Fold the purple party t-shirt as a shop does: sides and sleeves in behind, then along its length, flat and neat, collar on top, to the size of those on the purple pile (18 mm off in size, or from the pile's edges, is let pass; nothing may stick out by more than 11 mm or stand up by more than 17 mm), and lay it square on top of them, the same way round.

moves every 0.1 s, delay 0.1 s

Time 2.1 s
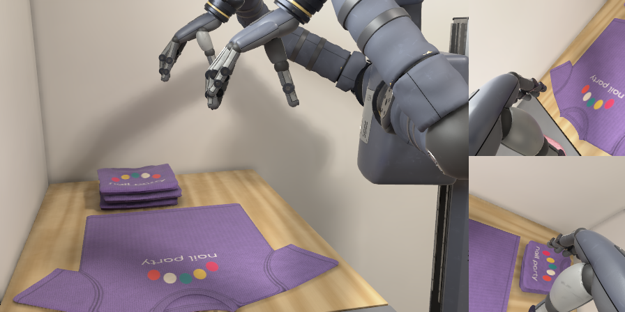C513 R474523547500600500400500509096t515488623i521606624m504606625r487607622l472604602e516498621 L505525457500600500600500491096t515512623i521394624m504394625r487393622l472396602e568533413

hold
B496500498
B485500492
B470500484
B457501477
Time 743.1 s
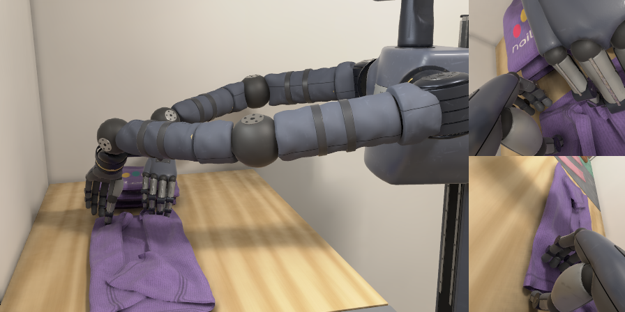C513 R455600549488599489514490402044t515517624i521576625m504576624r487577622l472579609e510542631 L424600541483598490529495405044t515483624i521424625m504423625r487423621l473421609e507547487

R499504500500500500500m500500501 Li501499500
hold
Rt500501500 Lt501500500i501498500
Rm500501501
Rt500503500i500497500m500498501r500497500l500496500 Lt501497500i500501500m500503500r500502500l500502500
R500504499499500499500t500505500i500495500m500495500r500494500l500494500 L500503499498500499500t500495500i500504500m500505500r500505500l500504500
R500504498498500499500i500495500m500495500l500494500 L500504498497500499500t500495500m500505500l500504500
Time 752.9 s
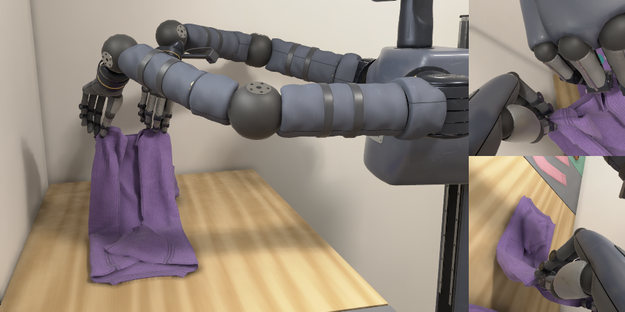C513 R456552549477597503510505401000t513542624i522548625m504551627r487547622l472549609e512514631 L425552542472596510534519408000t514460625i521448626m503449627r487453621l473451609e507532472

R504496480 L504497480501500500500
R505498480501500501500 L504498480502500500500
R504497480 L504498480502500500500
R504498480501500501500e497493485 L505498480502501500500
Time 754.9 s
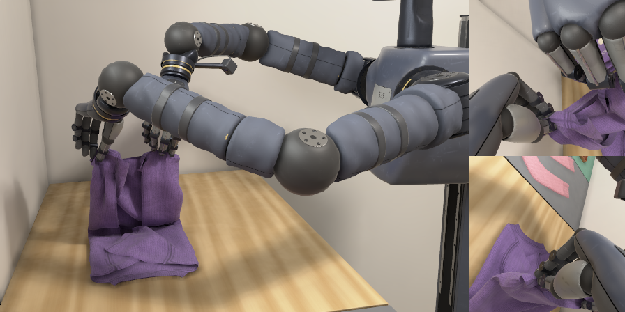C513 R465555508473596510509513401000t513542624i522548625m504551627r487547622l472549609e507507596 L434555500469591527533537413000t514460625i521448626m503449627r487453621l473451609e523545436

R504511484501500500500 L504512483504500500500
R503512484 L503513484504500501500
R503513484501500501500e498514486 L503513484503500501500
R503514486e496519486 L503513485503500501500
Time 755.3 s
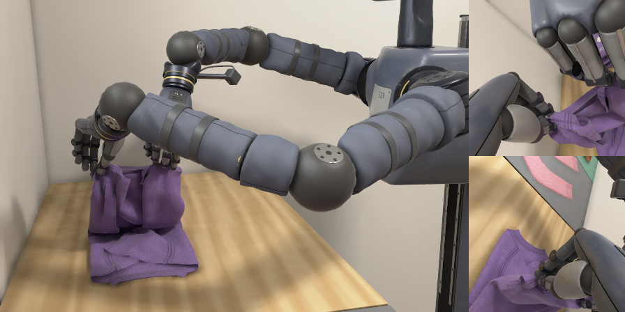C513 R467560499473596512509515402000t513542624i522548625m504551627r487547622l472549609e507510589 L436561492468589532533542415000t514460625i521448626m503449627r487453621l473451609e528550432

R503514487501500500500e498517488 L503514486504500501500
R503514487e499514487 L503515487504500500500
R504515487 L503516487503500500500
R502514489501500501500 L503515489503501501500
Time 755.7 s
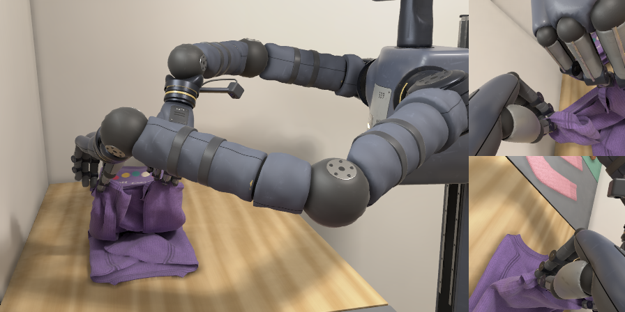C513 R468567493473595513509516402000t513542624i522548625m504551627r487547622l472549609e506517584 L437567486467587537532547418000t514460625i521448626m503449627r487453621l473451609e532554429

R502512492 L502513492503500501500
R502509495 L501510494502500500500
R501506497 L501506496501500500500
R500503499
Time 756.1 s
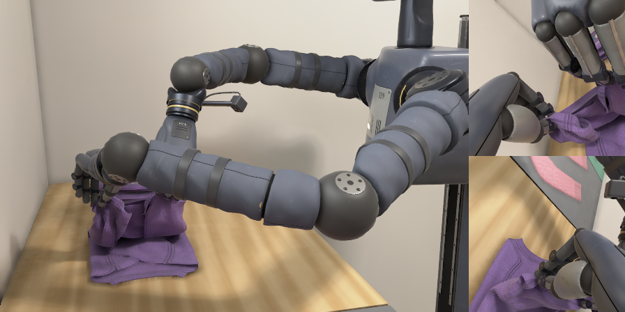C513 R469572490472595514509518402000t513542624i522548625m504551627r487547622l472549609e506520580 L438572482466585540531551420000t514460625i521448626m503449627r487453621l473451609e534558428

hold
hold
hold
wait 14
R500497502 L500498502
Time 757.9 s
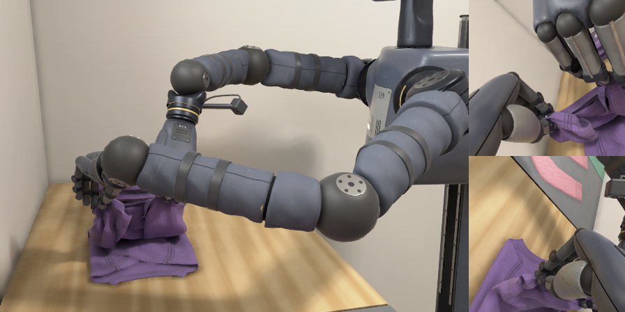C513 R469573489472595514509517402000t513542624i522548625m504551627r487547622l472549609e506520579 L438573482466585541531551420000t514460625i521448626m503449627r487453621l473451609e535559428

R500494504 L499495505499500500500
R499490507 L499492509498500500500
R499487509500499499500 L498489512498500499500
R498484512 L497487514497500499500
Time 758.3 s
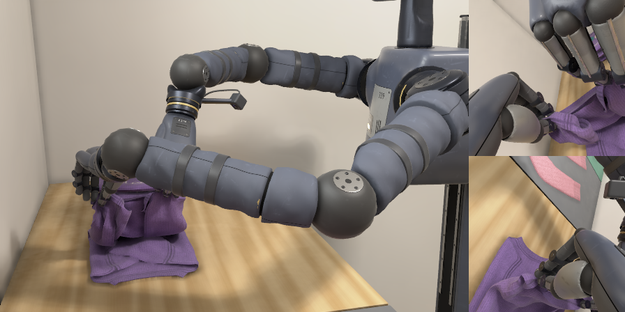C513 R468570491472595514509517402000t513542624i522548625m504551627r487547622l472549609e506519581 L437571484466586539532549419000t514460625i521448626m503449627r487453621l473451609e534558429

R498483514 L497487516496500499500
R497484515499500500500 L498487517496500499500
R497486516 L498487518496500500500
R497487517499500500500 L497488519496500500500e489487507
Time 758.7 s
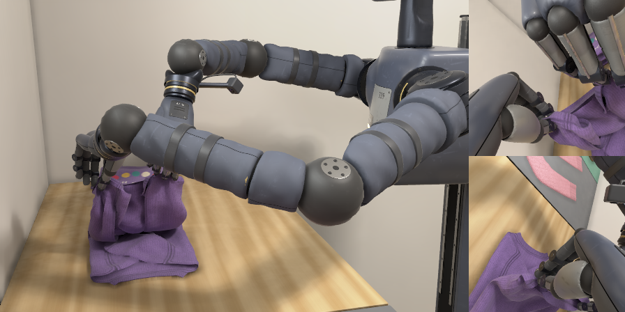C513 R467563497473595513510516402000t513542624i522548625m504551627r487547622l472549609e505517586 L436565491468588534532544416000t514460625i521448626m503449627r487453621l473451609e530554431

R497487518 L496488519496500499500
R497487519499500499500 L496488519496500499500
R496488519 L496489519496500499500
R496489520499500500500 L496489520496500499500
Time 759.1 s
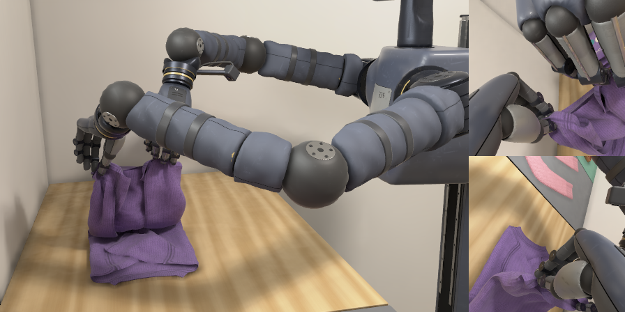C513 R466558505473596512510515402000t513542624i522548625m504551627r487547622l472549609e505515594 L434560499469591529533539414000t514460625i521448626m503449627r487453621l473451609e525549435

R496491520499500500500 L496491521497500500500
R496493521 L496493521497500500500
R496495521499500499500 L496495520496500499500
R496497520498500499500 L496497521496500499500
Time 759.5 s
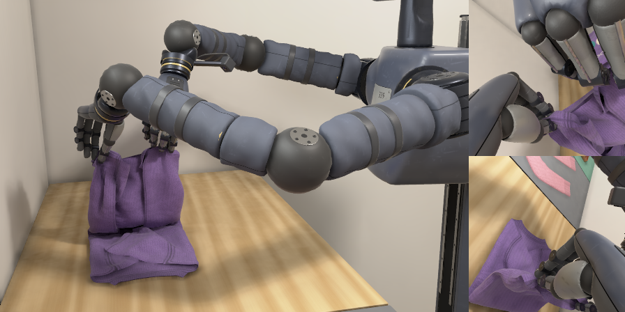C513 R464554514473596510510513401000t513542624i522548625m504551627r487547622l472549609e505514602 L432557508470592524533534412000t514459625i521448626m503449627r487453621l473451609e520545440

R495498521 L496497522497500500500
R495499522499500500500 L496498521497500500500
R496499521498500500500e503500520 L496499521496500499500e491490515
R496499521 L496499522496500499500e492490516
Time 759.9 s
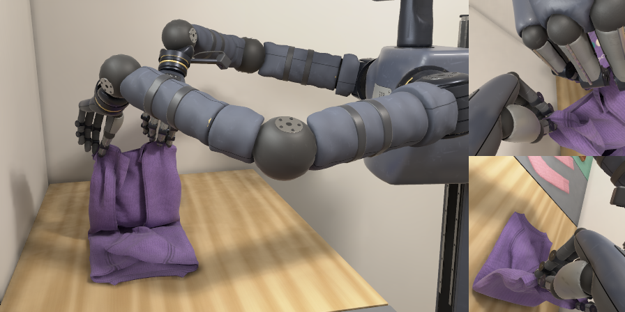C513 R462553523474596508510511401000t513542624i522548625m504551627r487547622l472549609e505516610 L430556516471594519533529410000t514459625i521448626m503449627r487453621l473451609e516542447

R496498522499500499500 L496498522497500500500e491491517
R496499520499500499500 L496499519498500500500
R497500516499500500500 L496500516498500500500
R498500511499500500500 L497500512498500500500
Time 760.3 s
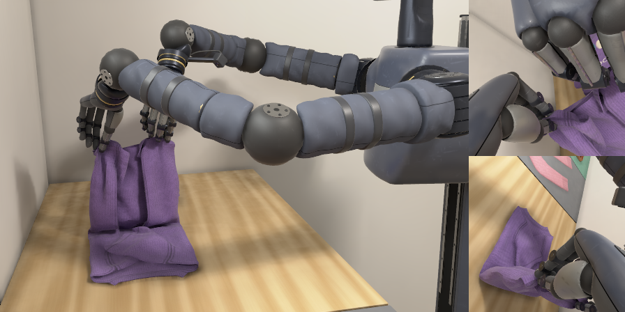C513 R460553531474597506510509401000t513542624i522548625m504551627r487547622l472549609e507517618 L429556525472595515533524409000t514459625i521448626m503449627r487453621l473451609e512538454

R498500508 L499499508
R499500504
hold
hold
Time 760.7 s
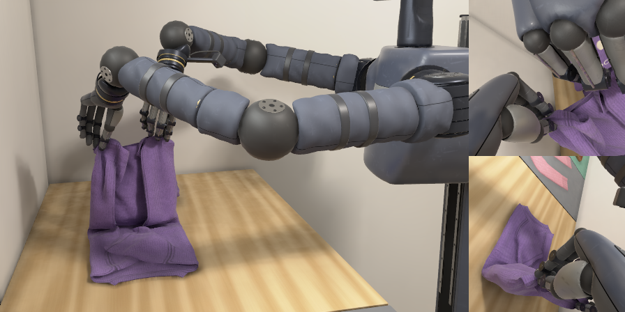C513 R459553534474597505510508401000t513542624i522548625m504551627r487547622l472549609e507518621 L428556528472595514533523409000t514459625i521448626m503449627r487453621l473451609e511537457

L500500500
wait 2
R501499497 L501500497
R502499493 L502500493
R503500487 L503500488501500500500
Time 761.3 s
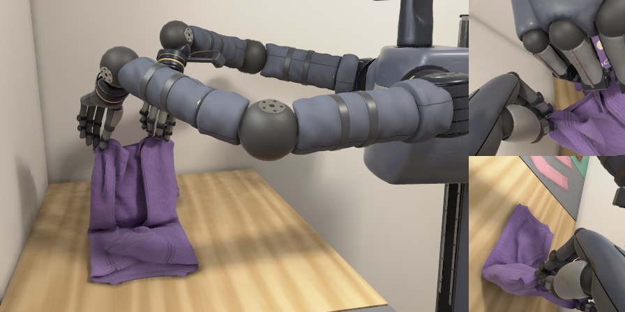C513 R459553534475597505510508401000t513542624i522548625m504551627r487547622l472549609e507518621 L428556528472595514533523409000t514459625i521448626m503449627r487453621l473451609e511537457

R504501483 L503501484502500500500
R505501481501500501500 L504502481502500500500
R505501479 L504502480502500500500
R505501478501500500500 L505503480502500500500
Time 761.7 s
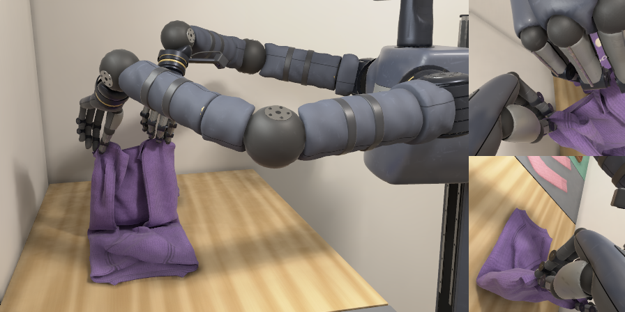C513 R461553527474596506510509401000t513542624i522548625m504551627r487547622l472549609e506517616 L429556521472595516533525409000t514459625i521448626m503449627r487453621l473451609e513539452

R505502479 L505503480503500500500
R504502480501500501500e499495484 L504503480503500500500
R504502480 L504505481502500500500
R505502480 L504505482502500501500e510505485
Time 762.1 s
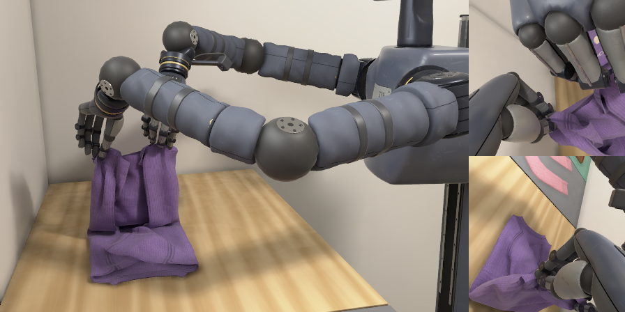C513 R463554519474596507510510401000t513542624i522548625m504551627r487547622l472549609e505516608 L431557514472594519533528410000t514459625i521448626m503449627r487453621l473451609e517542445

R505505481501500500500 L504506482503500501500e510505485
R504508481 L504509483504500500500
R504511481501500501500 L503511483504500500500
R504513482502500501500 L503513483504500501500
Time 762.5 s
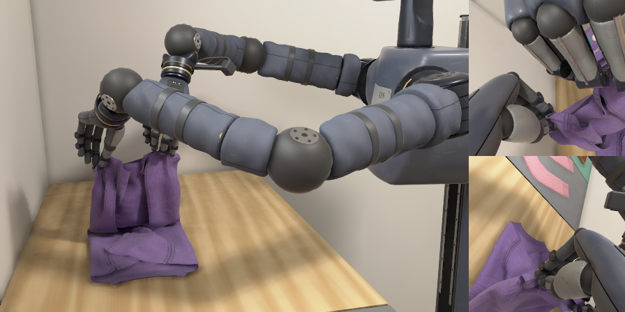C513 R465556511474596508510511401000t513542624i522548625m504551627r487547622l472549609e505516601 L433560506471593523533532411000t514459625i521448626m503449627r487453621l473451609e521545439

R504514483 L503512485504500501500
R503515485501500500500 L503513486503500501500
R503516486 L503514486503500501500
R503516486501500501500 L503515487504500500500
